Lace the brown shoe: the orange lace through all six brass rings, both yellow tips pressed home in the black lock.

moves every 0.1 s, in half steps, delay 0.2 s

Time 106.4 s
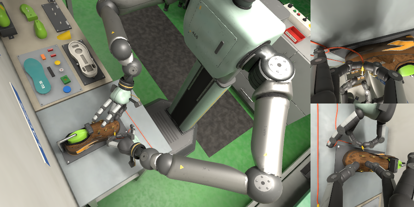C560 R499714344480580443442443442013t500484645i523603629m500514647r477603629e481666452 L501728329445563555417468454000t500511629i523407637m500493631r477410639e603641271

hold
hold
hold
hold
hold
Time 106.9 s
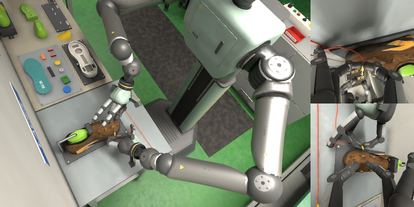C560 R499714344480580443442443442013t500484645i523603629m500514647r477603629e481666452 L501728329445563555417468454000t500511629i523407637m500493631r477410639e603641271

hold
hold
hold
hold
R500502500495496497500 L499500504486496496500
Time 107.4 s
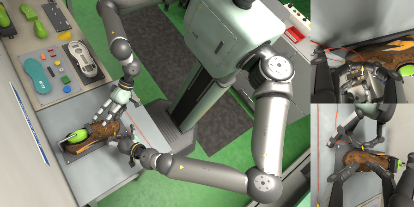C560 R499714344480580443442443442013t500484645i523603629m500514647r477603629e481666452 L501728329445563555417468454000t500511629i523407637m500493631r477410639e603641271

R499506498490490495500 L497500505472492492500
R496508499487486492500 L494498508463488491500
R493508498484484489500 L494496508461486490500
R492510496482484489500 L498494511470490491500
R494510496482484489500 L498492511484496495500
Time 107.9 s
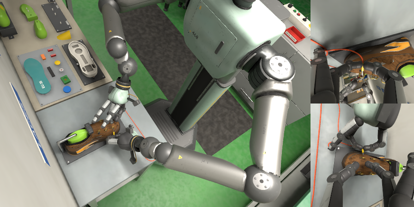C560 R498716343491575435444442441013t500484645i523603629m500514647r477603629e483668463 L500728330446577534419462456000t500511629i523407637m500493631r477410639e597637271

R496508495482486491500 L498490513493498498500
R497506497487490494500 L498490513
R499502498492494496500 L499488515
L499488515
R503500501 L498490513
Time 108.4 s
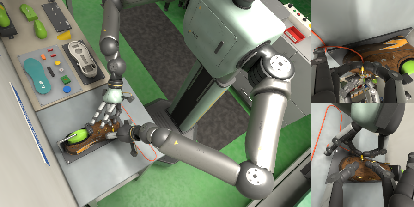C560 R497718341503566425446438443013t500484645i523603629m500514647r477603629e485670471 L499726333447580527419461457000t500511629i523407637m500493631r477410639e593635273

L499492511
L500494506
hold
hold
hold
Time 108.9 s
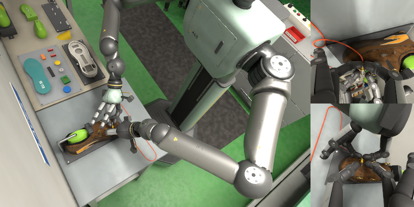C560 R497718341504566425446438443013t500484645i523603629m500514647r477603629e485670471 L499724335447580527419461457000t500511629i523407637m500493631r477410639e592635273

hold
Rt500503500m500496500
R502502499t500505500m500495500
Rm500494500
Rt500505500m500494500
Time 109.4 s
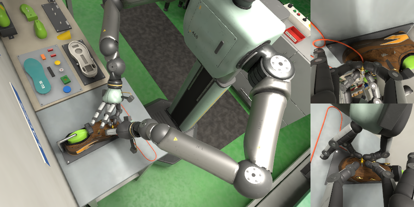C560 R497718341504566425446438443009t500485645i523603629m500512647r477603629e485670471 L499724335447580527419461457000t500511629i523407637m500493631r477410639e592635273

R501498502t500505500m500494500
Rt500505500
Rt500501499i500500501m500496498r500500501
Rt500502499i500497503m500495497r500497503
Ri500496504r500496504
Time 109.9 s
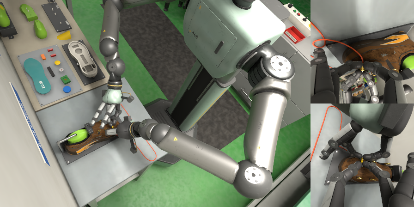C560 R497718341504566425446438443000t500490645i523603629m500508648r477603629e485670471 L499724335447580527419461457000t500511629i523407637m500493631r477410639e592635273

Ri500494505r500494505
hold
hold
Ri500497502r500497502 Lt500499499i500499499m500502499
Ri500497502r500497502 Lt500499500i500499500m500501500
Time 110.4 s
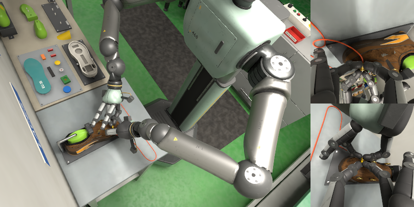C560 R497719341504566425446438443000t500489645i523596634m500507647r477596634e485670471 L499724335447580527419461457000t500511629i523407637m500493631r477410639e592635273

Lt500501500m500499500
Li500499499
Lt500502500m500498500
Lt500503500m500496500r500498499
Lt500506500i500495496m500493500r500493495
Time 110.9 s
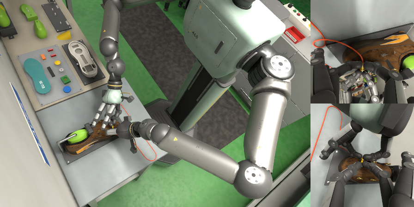C560 R497718341504566425446438443000t500489645i523594636m500507647r477594636e485670471 L499724335447580527419461457001t500512629i523407637m500493631r477410639e592635273

Lt500504500i500493494r500491493
Li500492494r500491493
hold
Li500497497r500496497
Li500499499
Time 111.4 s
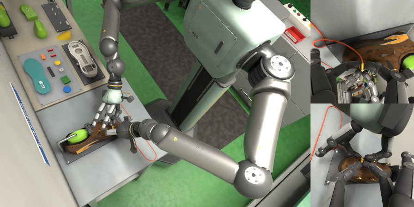C560 R497718341504566425446438443000t500489645i523594636m500507647r477594636e485670471 L499724335447580527419461457012t500516629i523399630m500486631r477399630e592635273

Li500499499r500499499
hold
R501496504 L504496501
R501494508 L506492498
R500490513 L506486500498500501500r500498498
R499488515 L507480502499498503500
